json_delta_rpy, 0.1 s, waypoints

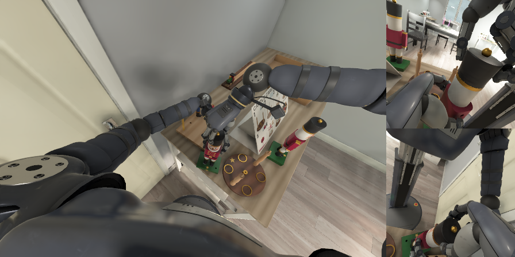R 371 8 292, 0 0 -100, -73 68 0, 45, tips 14 16 124, 24 76 125, 6 77 125, -10 43 56, -22 42 51. L 377 7 178, -83 4 -56, 5 100 0, 59, tips 15 -9 124, 24 -83 125, 6 -83 126, -10 -43 56, -22 -42 51. Base. Head 17 56. Camera 118 21 696, 53 16 -83, 29 -96 0

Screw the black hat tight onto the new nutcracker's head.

{"right": {"position": {"x": 0.4, "y": -1.0, "z": -0.1}, "rotation": {"roll": 0.0, "pitch": 0.0, "yaw": -2.5}, "grip": 0.31, "thumb": {"thumb_x": 8.0, "thumb_y": 30.0, "thumb_z": -7.0}, "index": {"index_x": -2.2, "index_y": -15.1, "index_z": -3.0}, "middle": {"middle_x": 0.1, "middle_y": -15.5, "middle_z": -4.0}, "ring": {"ring_x": -0.3, "ring_y": -0.6, "ring_z": 0.5}, "little": {"little_x": 0.4, "little_y": 0.1, "little_z": 0.1}}, "left": {"position": {"x": 0.4, "y": 0.4, "z": -0.1}, "rotation": {"roll": -0.3, "pitch": 0.2, "yaw": 0.5}, "grip": 0.47, "thumb": {"thumb_x": 1.7, "thumb_y": -31.0, "thumb_z": -5.0}, "index": {"index_x": -1.1, "index_y": 16.0, "index_z": -1.9}, "middle": {"middle_x": -0.6, "middle_y": 13.7, "middle_z": -3.4}, "ring": {"ring_x": 0.6, "ring_y": 1.3, "ring_z": 0.1}, "little": {"little_x": 0.7, "little_y": 0.9, "little_z": 0.8}}, "head": {"pan": -0.4, "tilt": -0.3}}
